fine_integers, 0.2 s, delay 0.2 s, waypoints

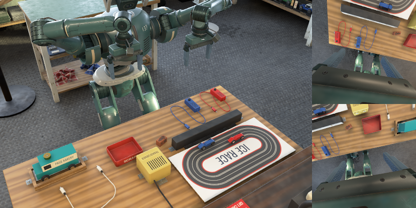R 380 -171 1162, 0 0 -100, 0 -100 0, 110. L 418 153 1135, 0 0 -100, 0 -100 0, 107. Base. Camera 1329 -615 1842, -66 41 -63, 52 85 0
37965,-17111,116189,-31409,-7,-3,11000,41753,15329,113518,-31405,3,-35,10660,0,0,0

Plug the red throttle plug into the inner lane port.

37987,-17069,116184,-31412,-13,0,11000,42670,18490,106142,-31416,-8,-20,4861,75,-69,3
